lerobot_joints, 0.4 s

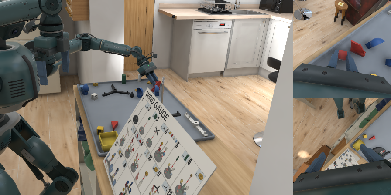R joints 153 35 -119 93 -41 101 -130, 377 -176 1140, 0 0 -100, 0 100 0, 110. L joints 112 85 -121 75 -60 46 -39, 518 570 855, 64 -19 -74, -28 -96 0, 24. Torso joints 269. Base. Camera 863 -897 1450, -24 88 -41, 96 28 4
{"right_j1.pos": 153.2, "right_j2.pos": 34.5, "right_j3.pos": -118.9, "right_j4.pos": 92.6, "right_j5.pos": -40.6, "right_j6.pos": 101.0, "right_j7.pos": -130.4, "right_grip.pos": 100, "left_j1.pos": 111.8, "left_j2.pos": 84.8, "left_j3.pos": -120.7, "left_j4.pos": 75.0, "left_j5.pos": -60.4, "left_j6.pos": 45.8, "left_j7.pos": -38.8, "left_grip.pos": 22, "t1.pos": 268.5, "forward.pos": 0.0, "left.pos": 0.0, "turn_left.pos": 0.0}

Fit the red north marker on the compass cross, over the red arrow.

{"right_j1.pos": 153.2, "right_j2.pos": 34.5, "right_j3.pos": -118.9, "right_j4.pos": 92.7, "right_j5.pos": -40.6, "right_j6.pos": 101.0, "right_j7.pos": -130.4, "right_grip.pos": 100, "left_j1.pos": 112.4, "left_j2.pos": 84.9, "left_j3.pos": -120.2, "left_j4.pos": 75.0, "left_j5.pos": -60.9, "left_j6.pos": 47.0, "left_j7.pos": -38.5, "left_grip.pos": 0, "t1.pos": 268.6, "forward.pos": 0.1, "left.pos": 0.0, "turn_left.pos": 0.0}
